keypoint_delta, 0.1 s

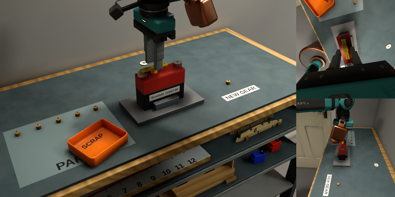R 6 372 708, 0 100 0, -49 0 87, 31. Camera 520, -1 56 83, 100 2 0

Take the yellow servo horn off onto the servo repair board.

R500514500498500504502500496
